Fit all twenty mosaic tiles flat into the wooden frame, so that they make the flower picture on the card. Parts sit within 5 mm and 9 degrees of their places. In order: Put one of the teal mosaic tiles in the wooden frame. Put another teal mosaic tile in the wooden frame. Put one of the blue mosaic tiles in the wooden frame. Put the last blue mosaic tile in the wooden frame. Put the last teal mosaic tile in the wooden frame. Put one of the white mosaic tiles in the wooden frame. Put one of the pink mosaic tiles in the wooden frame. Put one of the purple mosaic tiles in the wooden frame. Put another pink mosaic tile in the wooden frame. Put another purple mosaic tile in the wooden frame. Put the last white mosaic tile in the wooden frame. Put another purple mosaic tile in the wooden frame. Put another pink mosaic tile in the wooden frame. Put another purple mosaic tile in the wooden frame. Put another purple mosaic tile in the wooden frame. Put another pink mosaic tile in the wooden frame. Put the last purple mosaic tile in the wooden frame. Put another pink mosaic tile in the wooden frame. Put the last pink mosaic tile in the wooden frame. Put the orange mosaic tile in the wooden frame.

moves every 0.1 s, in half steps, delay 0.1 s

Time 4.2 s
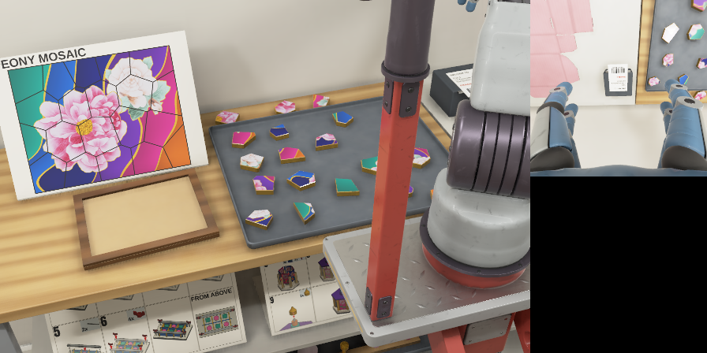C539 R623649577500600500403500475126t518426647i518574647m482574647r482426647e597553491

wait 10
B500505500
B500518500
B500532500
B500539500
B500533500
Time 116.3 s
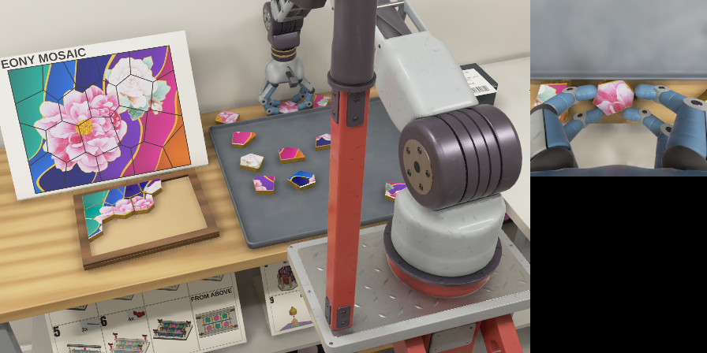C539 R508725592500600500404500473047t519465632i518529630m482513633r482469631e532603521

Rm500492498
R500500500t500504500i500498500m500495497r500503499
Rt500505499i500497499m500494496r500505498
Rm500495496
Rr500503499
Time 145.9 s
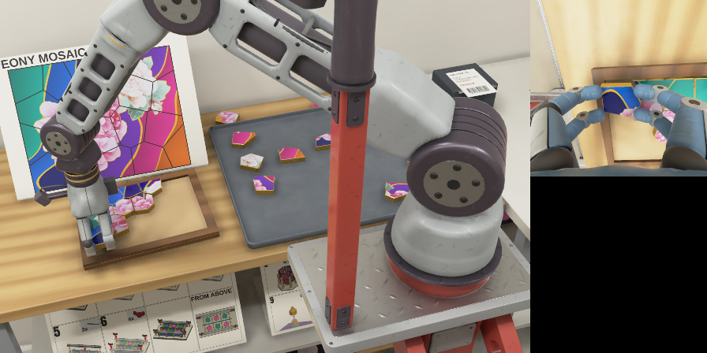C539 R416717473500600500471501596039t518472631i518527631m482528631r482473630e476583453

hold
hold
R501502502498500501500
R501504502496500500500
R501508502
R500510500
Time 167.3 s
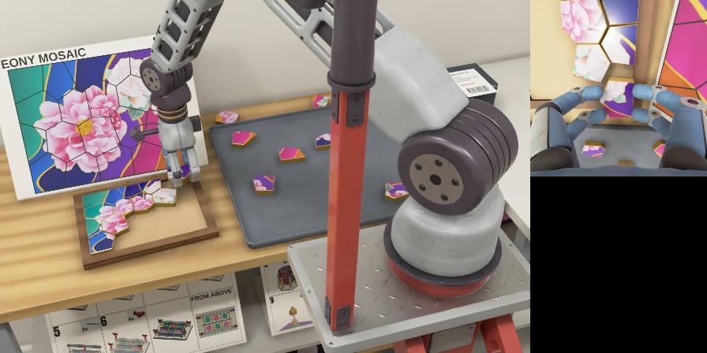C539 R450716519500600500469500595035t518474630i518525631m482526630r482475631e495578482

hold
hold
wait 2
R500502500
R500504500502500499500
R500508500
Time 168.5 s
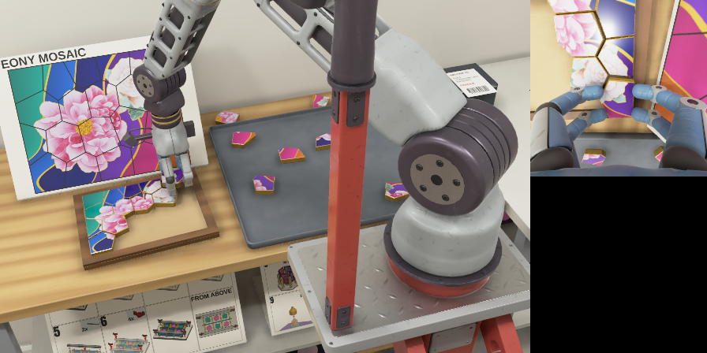C539 R448719519500600501470499595035t518474630i518525631m482526630r482475631e493581482

R498508496
R499510498
R498506501
hold
hold
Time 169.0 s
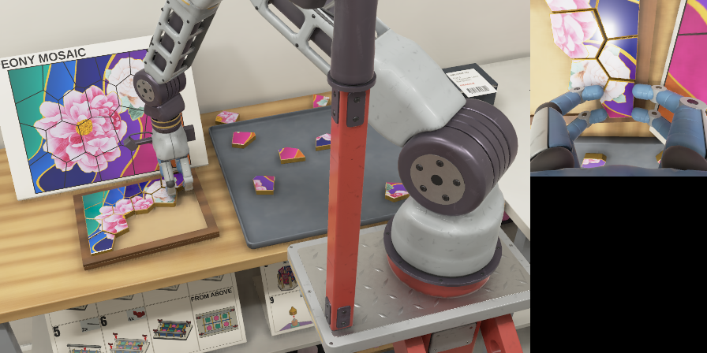C539 R447721518500600501470499595035t518474630i518525631m482526630r482475631e492582482

hold
Rt500501500i500497499m500497499r500503499
Rt500500499i500499500m500499500r500501500
Rt500499500i500501500m500501500r500499500
hold
Rt500498500i500502500m500502500r500498500
Rt500496500i500504500m500504500r500495500
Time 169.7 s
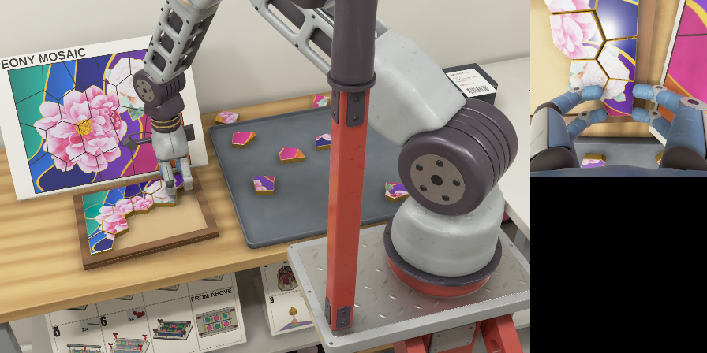C539 R447721519500600501470499595037t518473630i518526631m482526631r482475631e492582482

Rt500497500
hold
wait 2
R500498500
hold
R501494502
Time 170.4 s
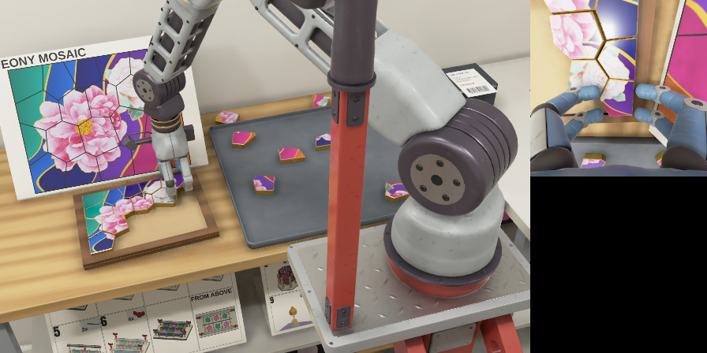C539 R447721519500600501470499595044t518470630i518530631m482530631r482470631e492582482

R501494502498500501500
R510490502498494501500
R525486507498486501500
R552480515500472500500
R581480526500456500500
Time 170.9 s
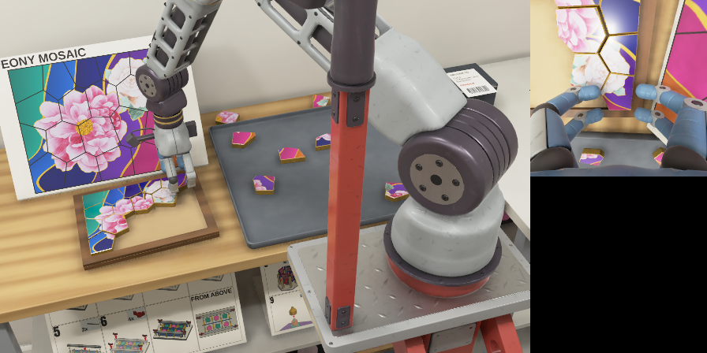C539 R449718519499600500466500594044t518470630i518530631m482530631r482470631e494580482

R601482541500444500500
R612484558499434498500
R611488576499428498500
R598492595500426500500
R573498612500428500500
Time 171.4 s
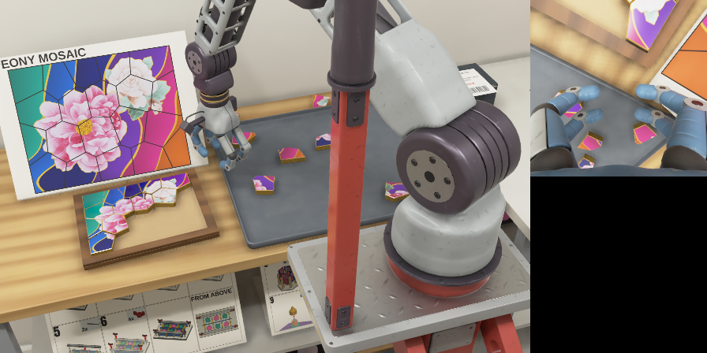C539 R474714531499600500424500566044t518470630i518530631m482530631r482470631e509573490

R541502624501428497500
R507506632501426497500
R480512635502426499500
R463514625502430499500
R452514610502436499500
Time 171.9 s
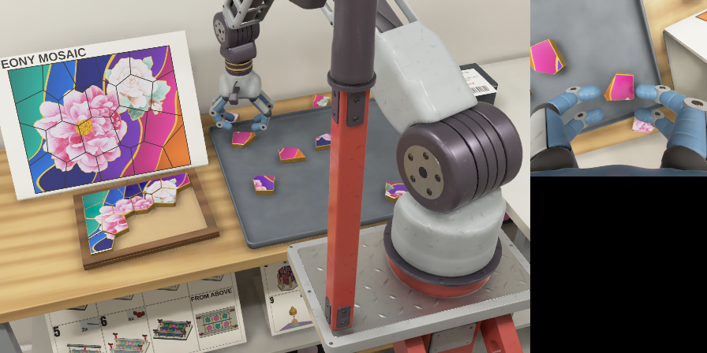C539 R482715563500600499400500506044t518470630i518530631m482530631r482470631e517585505

R453514588502448499500
R465514561501462502500
R478512534501478502500
R489508516
R495506504502498499500
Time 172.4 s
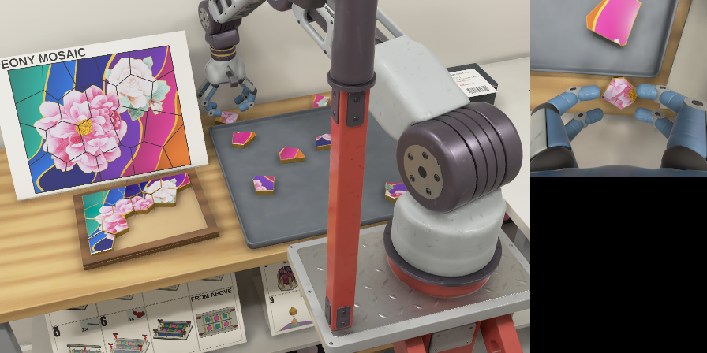C539 R473718583500600499406500466044t518470630i518530631m482530631r482470631e513606513

hold
hold
R500500500
hold
R498506501500498500500
R497514499500494500500
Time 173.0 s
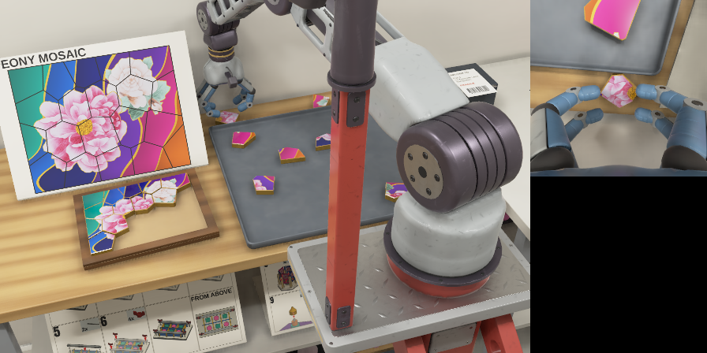C539 R472719584500600500406500465044t518470630i518530631m482530631r482470631e513607514

R497524499
R499526498
R500524500
R498514501
R498508501
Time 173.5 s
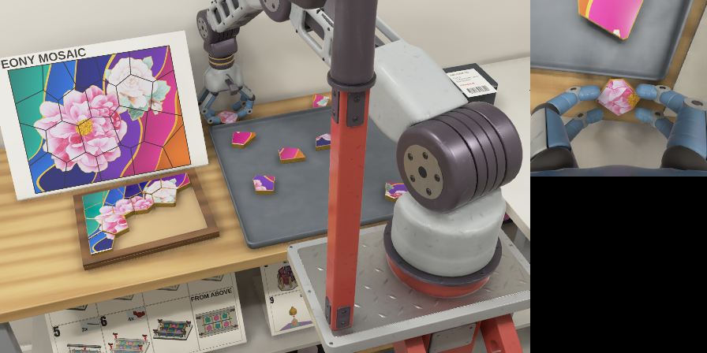C539 R472724584500600500407500463044t518470630i518530631m482530631r482470631e512611514

hold
hold
hold
Rt500506500i500496500m500496500r500504499
Rt500507500i500495500m500495500r500506499
Ri500495500m500495500
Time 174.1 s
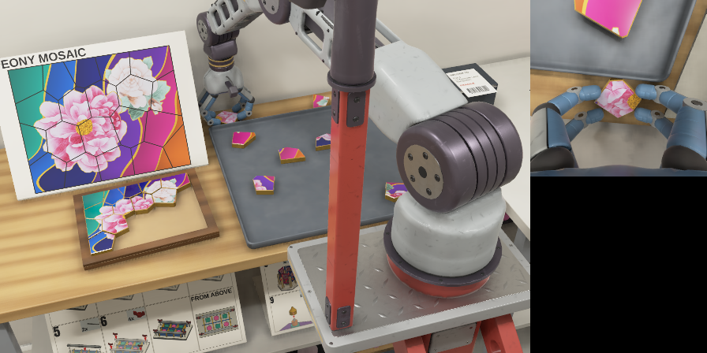C539 R472725584500600500407500463040t518473630i518528631m482528631r482472631e512611514

Rt500499500i500499500m500499500r500505500
Ri500500499m500500499r500505500
Rr500505500
Ri500499500m500499500r500501500
Rt500503499i500495499m500495499r500503499
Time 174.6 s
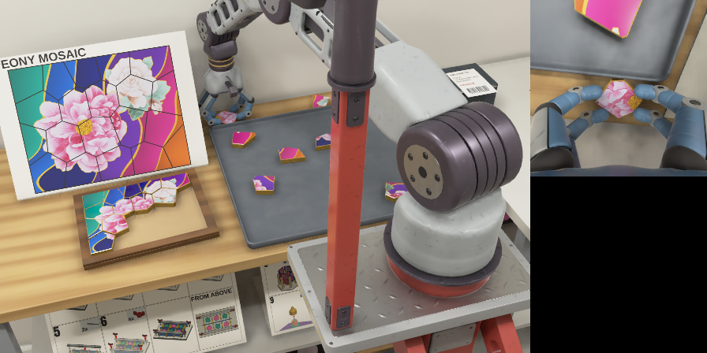C539 R472725584500600500407500463039t518472631i518528631m482528630r482478631e512611514

Rt500505498i500491497m500492497r500506497
Rt500506498i500490496m500490497r500508496
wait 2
R500496500
R500488500
R500478500
R501472497
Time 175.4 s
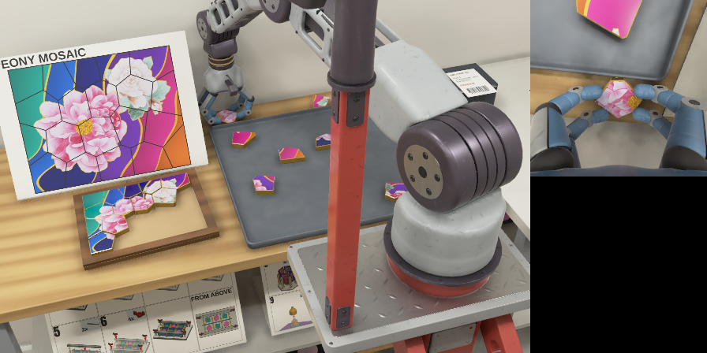C539 R472724584500600500407500463039t519472631i518527631m482527631r482478631e512611514

R504468489
R509468476500504500500
R515470459500508500500
R520474439500512500500
R522484425498514501500
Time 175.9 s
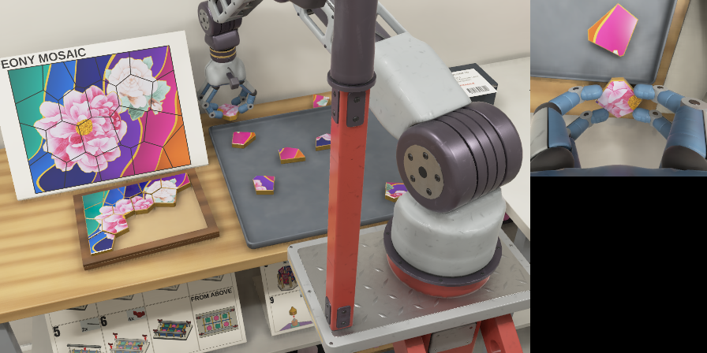C539 R474716577500600500406500466039t519472631i518527631m482527631r482478631e513600511

R523492418498514501500
R520498415500514500500
R515498413499514498500
R509500411499516498500
R506500413498516501500
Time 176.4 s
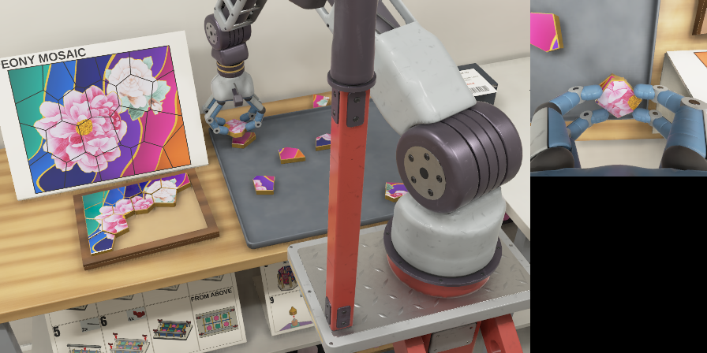C539 R479715556500600500402500478039t519472631i518527631m482527631r482478631e514583503

R499500411498516501500
R492500412500514500500
R486500412499514498500
R481500415498516501500
R471500417498516501500
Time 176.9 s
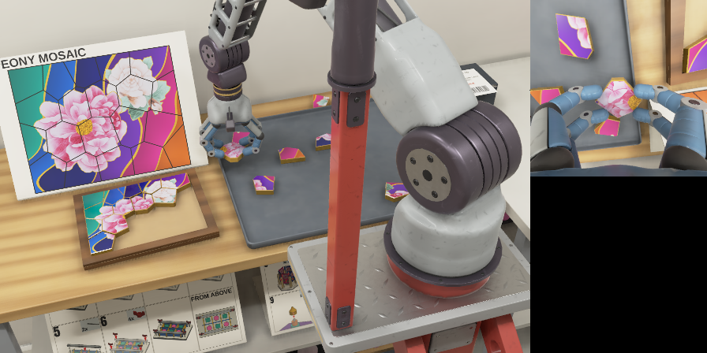C539 R477714533500600500400500492039t519472631i518527631m482527631r482478631e511573493

R465500419500516500500
R456500423499514498500
R451500427500514500500
R446500430498516501500
R441500434498516501500
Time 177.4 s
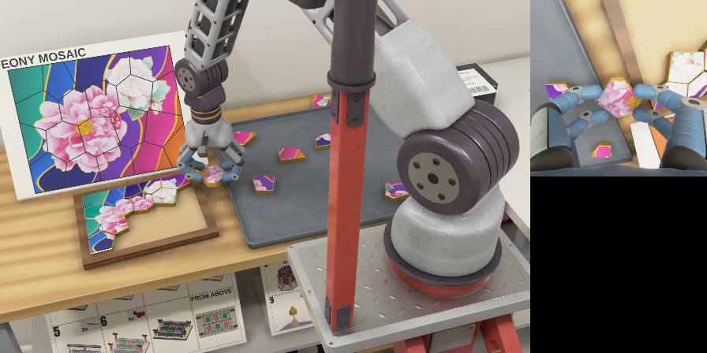C539 R467714513500600500400500506039t519472631i518527631m482527631r482478631e503570482

R434502439498516501500
R432502442500514500500
R429502448500514500500
R427504451500514500500
R425506456498516501500
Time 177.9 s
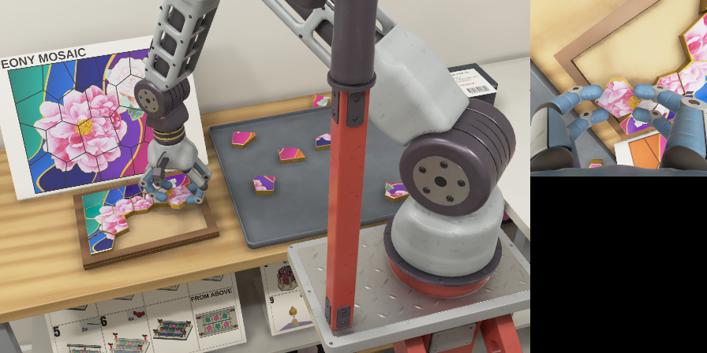C539 R450715498500600500402500520038t519472631i518527631m482527631r482478631e494571472

R426506460498514501500
R436504469501512502500
R450504476501510502500
R469504485
R483504492
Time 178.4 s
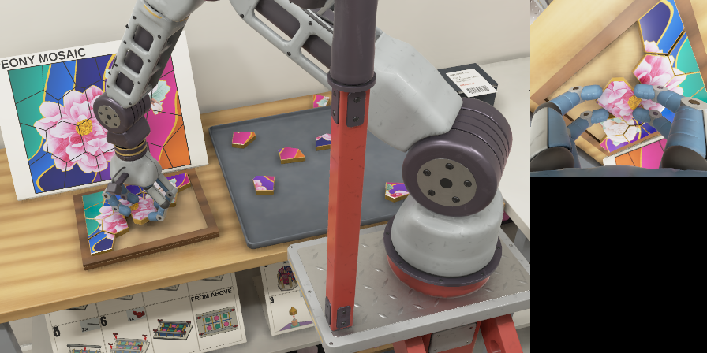C539 R434716490500600500405500531038t519472631i518527631m482527631r482478631e485577465

hold
R498500501500502500500
hold
hold
hold
R501504502
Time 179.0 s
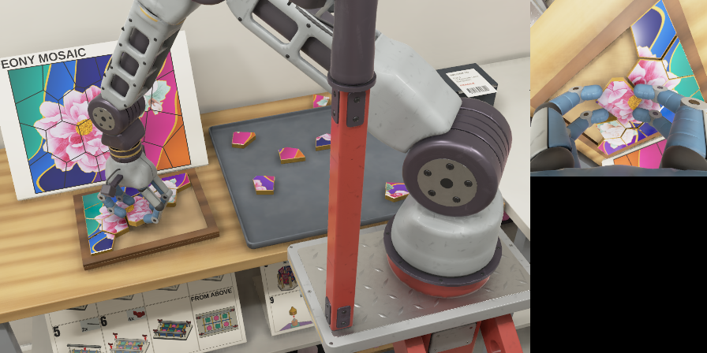C539 R432717489500600500405500531038t519472631i518527631m482527631r482478631e484578464

R499506503
R499508503
R500508500
R500510500
R500508500
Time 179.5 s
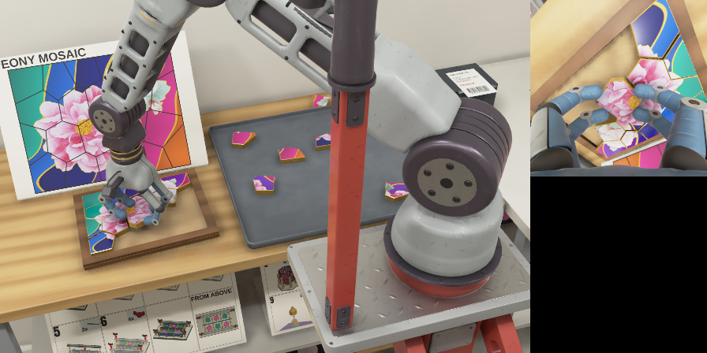C539 R432718490500600500405500531038t519472631i518527631m482527631r482478631e483579465

R498508501
R496508502
R497510503
R499508503
hold
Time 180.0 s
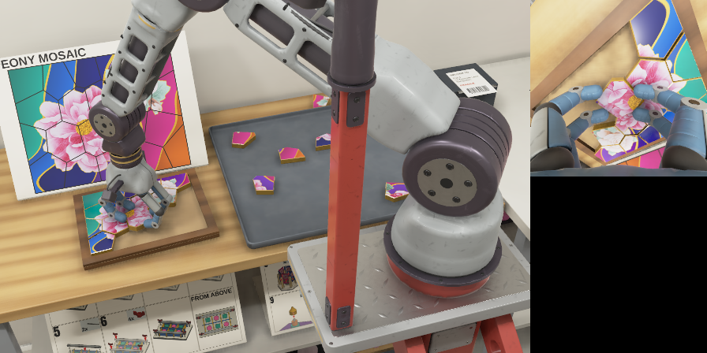C539 R432721490500600500405500531038t519472631i518527631m482527631r482478631e482581465

hold
Rt500505498i500493498m500493498r500506498
Rt500502499i500498499m500498499r500502499
R500500500t500499500i500501500m500501500r500499500
hold
Rt500498500i500502500r500499500
Rt500498500m500502500r500498500
Rt500496500i500504500m500505500r500494500
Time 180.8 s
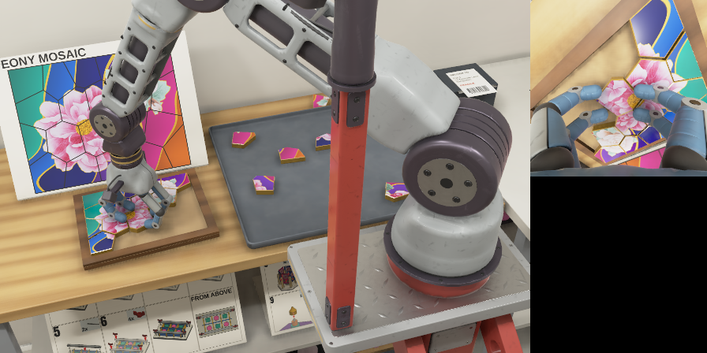C539 R432721490500600500405500531041t519471631i518528631m482528631r482477631e482581465

Rt500497500i500504500
hold
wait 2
R500498500
R500496500
R500494500m500499500r500498500
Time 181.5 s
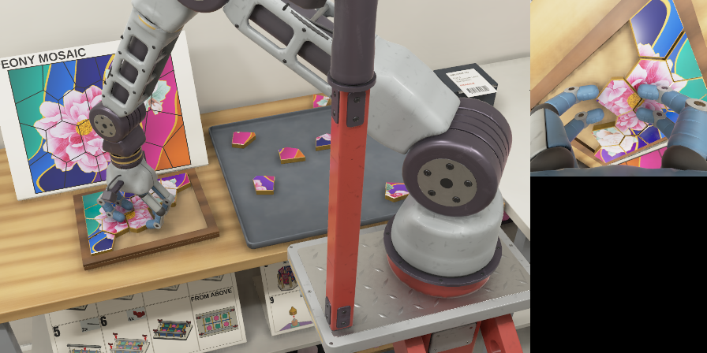C539 R432721490500600500405500531048t519468631i518532631m482532631r482471631e482581465

R503492503t500501500i500499500
R516486511500504500500
R533482521500510500500
R557478536500520500500
R581478552500528500500
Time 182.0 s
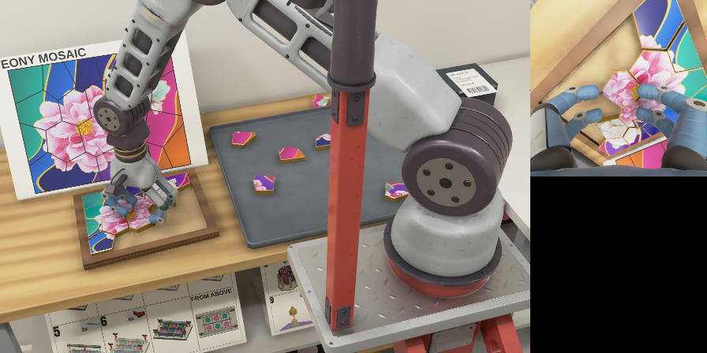C539 R435718492500600500406500534047t519468631i518531631m482531631r482469631e485578466

R602480565500534500500
R613484571499536498500
R615490575499538498500
R616496576500540500500
R618500576500540500500
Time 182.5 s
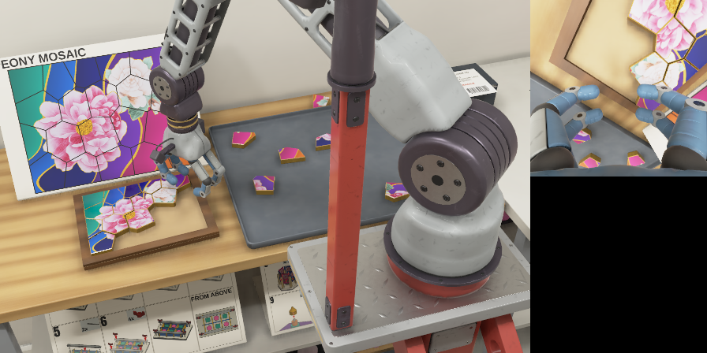C539 R460713509500600499420500560047t519469631i518531631m482531631r482469631e499569477

R618498576499538498500
R615498575501538497500
R617502574502538499500
R617504574502538499500
R618504576499540498500
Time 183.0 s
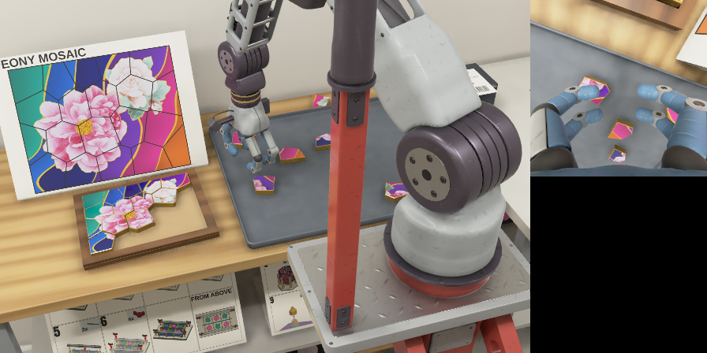C539 R490713528499600500446500584047t519469631i518531631m482531631r482469631e517567491

R615508575499540498500
R615512575502538499500
R605514568502534499500
R594514562502532499500
R570514546499524498500
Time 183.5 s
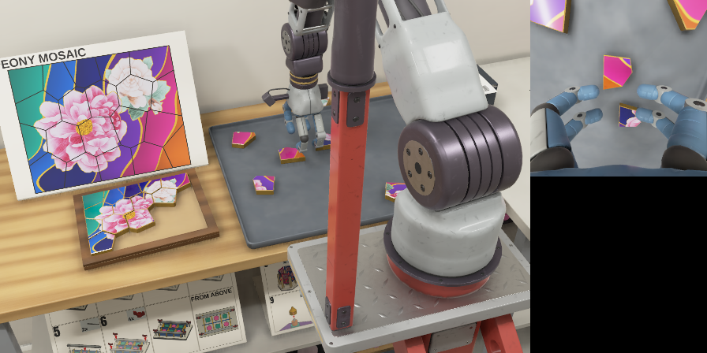C539 R520715547499600500477500597047t519469631i518531631m482531631r482469631e536570503

R548514530499516498500
R522510515
R509508507502502499500
hold
hold
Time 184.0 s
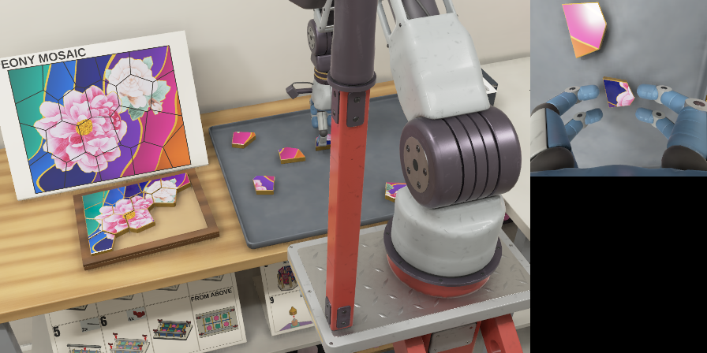C539 R531718554500600499489501599047t519469631i518531631m482531631r482469631e543573508

R499500498
hold
R500502500
R500508500
R500516500
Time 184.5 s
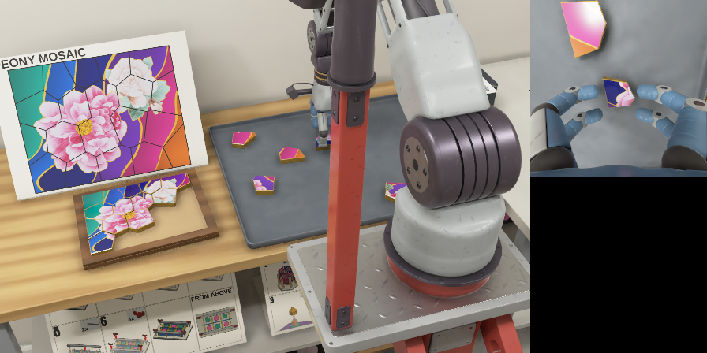C539 R531719554500600500489500599047t519469631i518531631m482531631r482469631e543573508

R500520500
R500522500
R500518500
R500510500
hold
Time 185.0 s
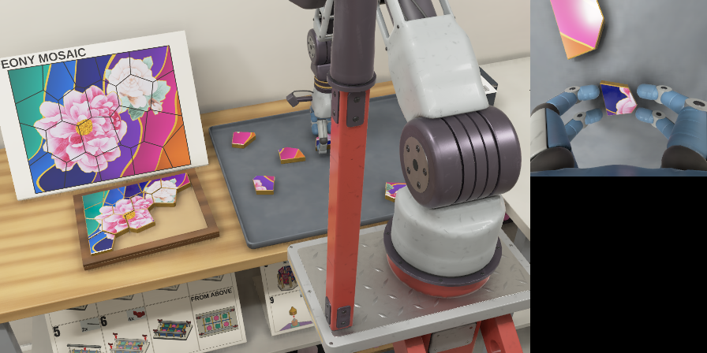C539 R531724554500600500489500599047t519469631i518531631m482531631r482469631e542577510

R500502500
hold
R500500500
Rt500501500i500498500m500498500r500502500
Rt500504500i500495500m500495500r500505500
Rr500505500
Rt500504500i500495500m500495500r500505500
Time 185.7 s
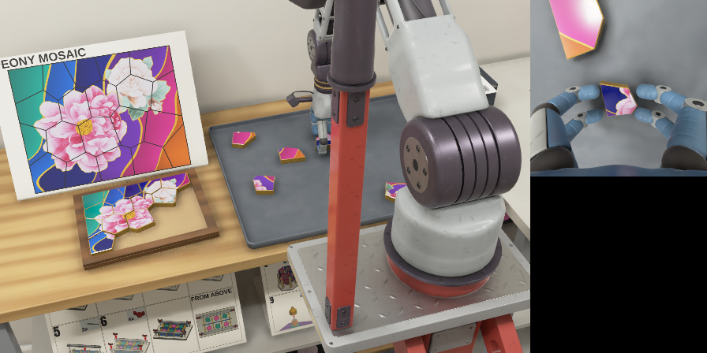C539 R531724554500600500489500599044t519470631i518530631m482530631r482471631e542577510

Rt500505500i500495500m500495500r500505500
Rt500499500i500495500m500499500r500505500
Ri500495500r500502500
Ri500495500m500500499r500500499
Rt500501499i500499499m500498499r500502499
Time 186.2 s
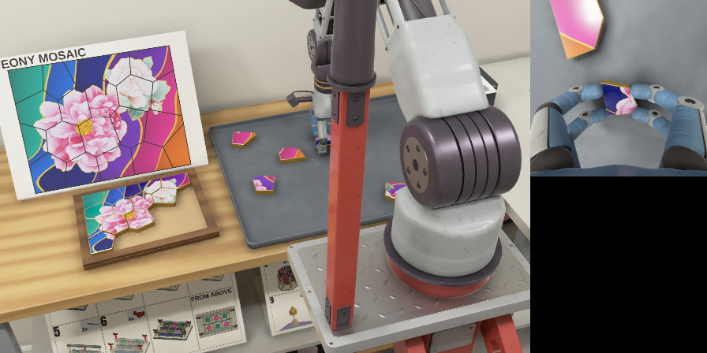C539 R531724554500600500489500599034t519472631i518522631m482527631r482476631e542577510

Rt500504499i500496498m500495498r500506498
Rt500506498i500493497m500492498r500509497
Ri500493497m500492497
Rt500504499i500494498m500493498r500507498
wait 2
R500498500i500493497m500492497r500507497
R500492500t500505499m500491497r500508497
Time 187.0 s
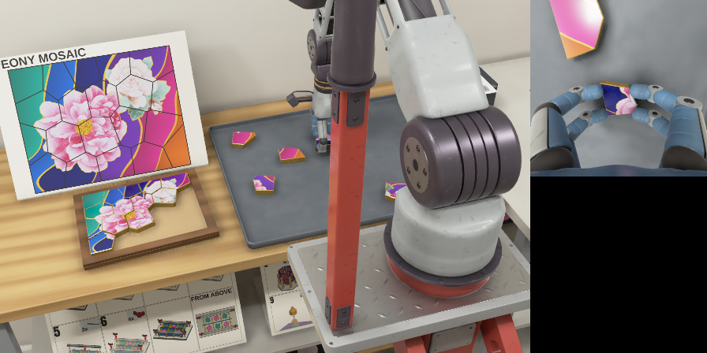C539 R531724554500600500489500599033t519473631i518522631m482526631r482477631e542577510

R500484500t500504498m500492497r500507497
R497476499i500494497m500493497
R490472491
R480472485
R464476472
